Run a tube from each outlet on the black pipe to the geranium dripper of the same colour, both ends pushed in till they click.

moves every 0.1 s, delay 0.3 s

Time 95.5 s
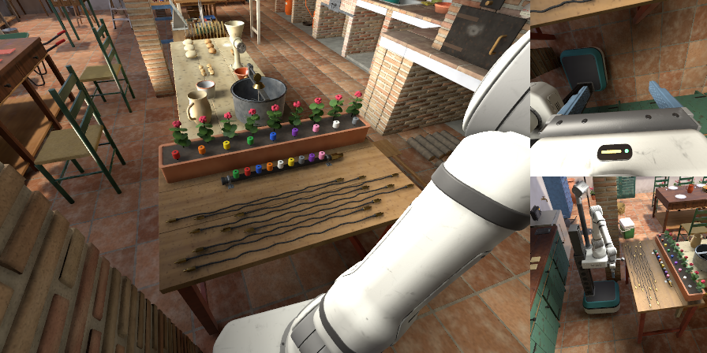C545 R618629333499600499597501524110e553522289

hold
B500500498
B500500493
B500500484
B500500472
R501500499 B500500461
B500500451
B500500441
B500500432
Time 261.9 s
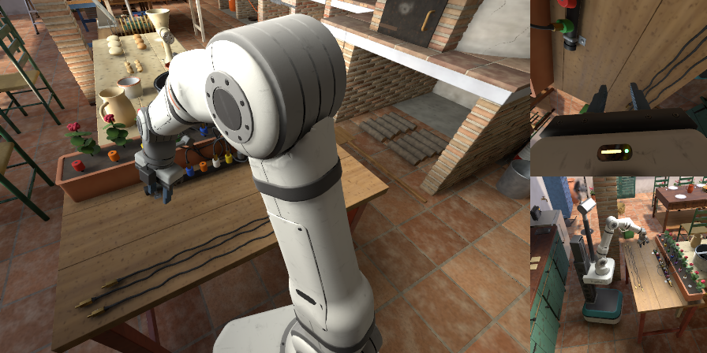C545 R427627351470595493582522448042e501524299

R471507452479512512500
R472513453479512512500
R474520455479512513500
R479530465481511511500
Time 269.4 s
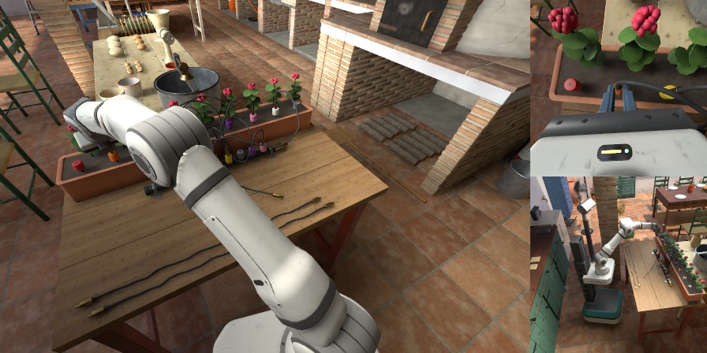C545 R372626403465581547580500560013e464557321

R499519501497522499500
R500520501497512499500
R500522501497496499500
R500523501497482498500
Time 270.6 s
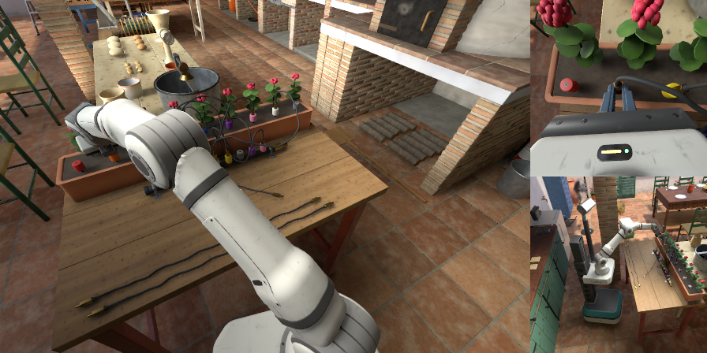C545 R372628404465581548581500559012e463558322

hold
hold
hold
hold
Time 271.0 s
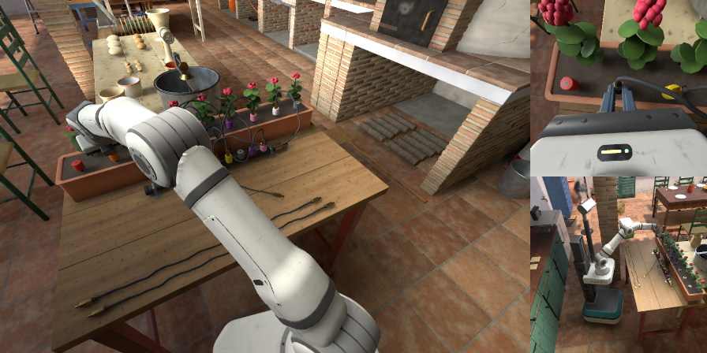C545 R372628403465581547580500560012e464558321

hold
R500499500501500500510
R500499500501500500506
R500496500
R500493500500500500494
R500495499500500500481
R500498500
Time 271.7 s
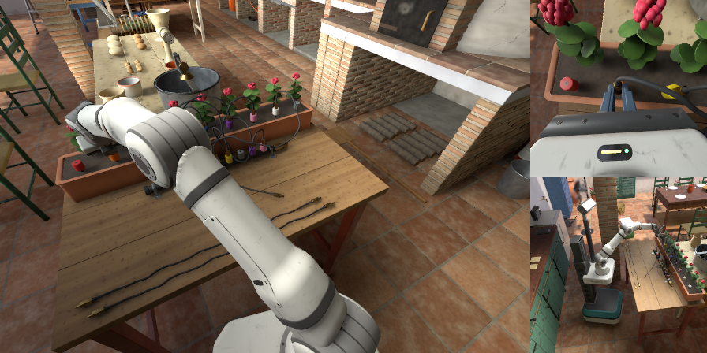C545 R372628403465581547580499560012e464558321

hold
hold
R500502500500500500500
R500506500499500500500
R499510501499502499500
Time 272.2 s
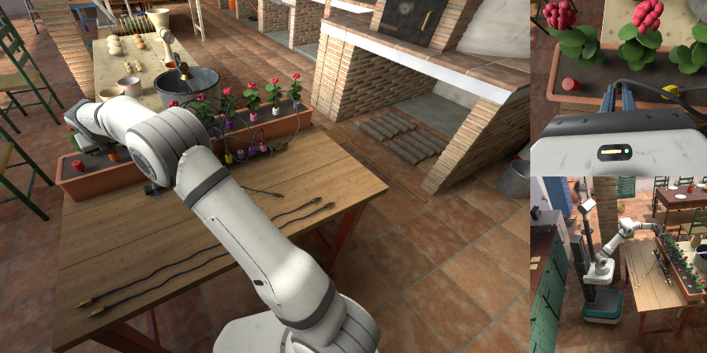C545 R372627403465581547580499560012e464557321

R499514501498505499500
R499516501498513499500
R499518501497519499500
R499519500497518498500
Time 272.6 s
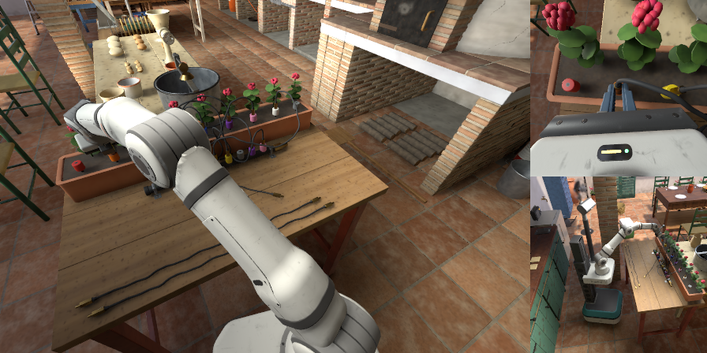C545 R372627404466581548581499558012e463558321

R499519501497512498500
R499519501497499499500
R499518501497487499500
R500518501497481498500
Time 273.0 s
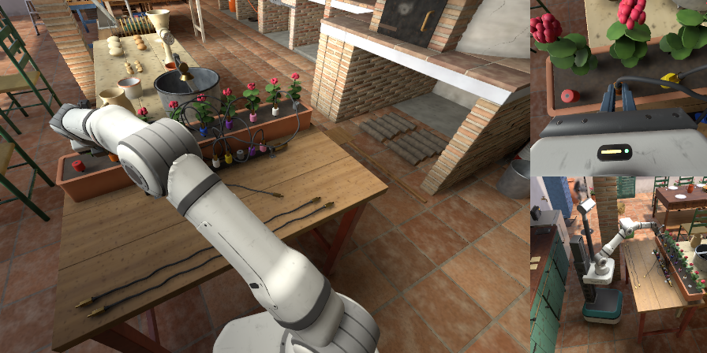C545 R372627404478581554592500538012e459562320

R499517501498481497500
R500512501499488498500
R500507500499495499500
R500502500
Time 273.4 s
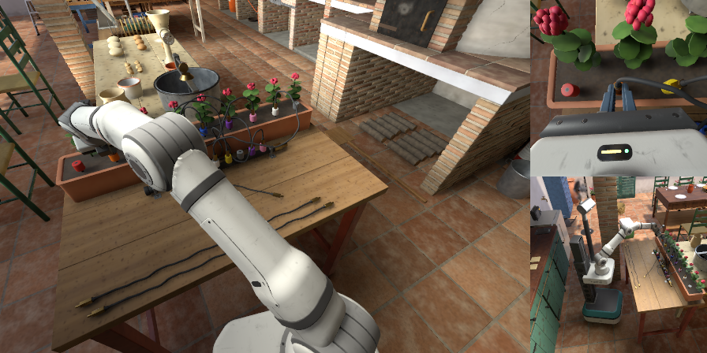C545 R372627404468581549584500554012e462560321

R500499500500499499500
R500498500
hold
hold
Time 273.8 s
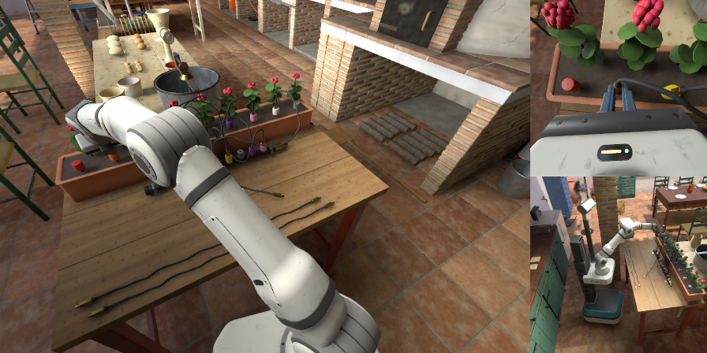C545 R372627403465581547580500560012e464557321

hold
hold
R500498500500500500515
hold
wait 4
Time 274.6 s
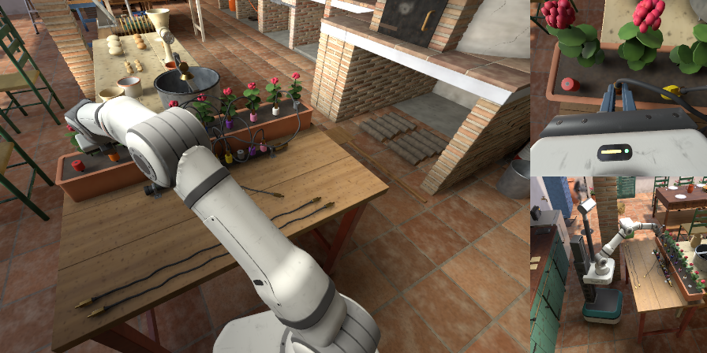C545 R372627403465581547580500560015e464558321

R502496497
R506488492
R512478484
R518469475
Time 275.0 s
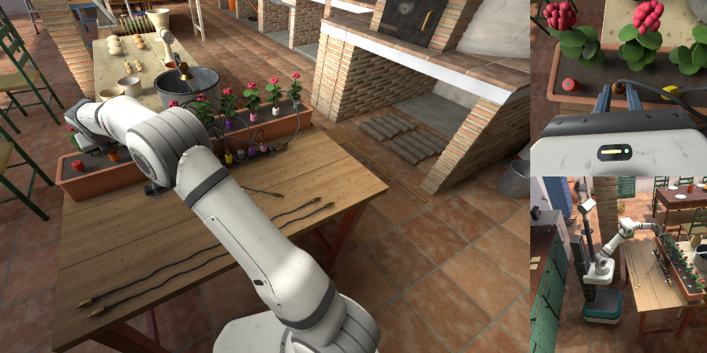C545 R372627403465581547580500560027e464557321

R527467468497498496515
R538470464493496490500
R549479469490495486500
R559489478488494483500
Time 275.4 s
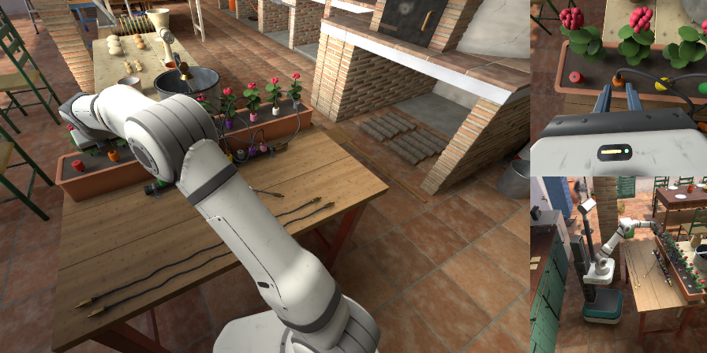C545 R377619397465581547580500560027e470549315

R566497487487494482500
R569502493487493481500
R569505496487493481500
R569507499487493481500
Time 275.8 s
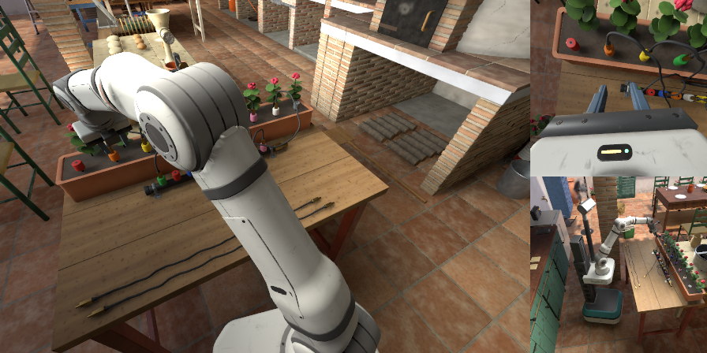C545 R396609385477591535575493566042e481537309

R569508501487493481500
R569508502487493481500
R570508502487494481500
R570508503487494480500
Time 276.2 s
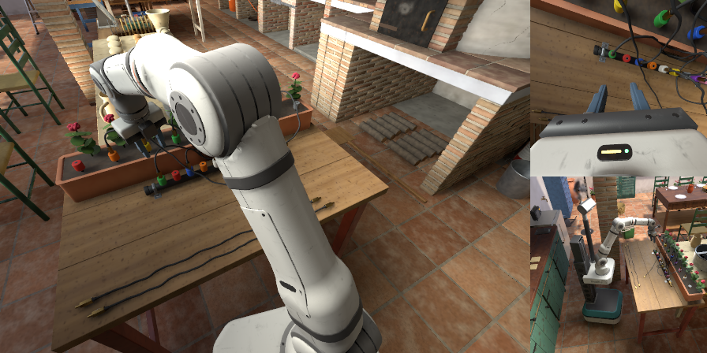C545 R425610382500599516565488575042e490533310

R570508503487493480500
R569508502487493481500
R569509502487493481500
R569511503487493481500
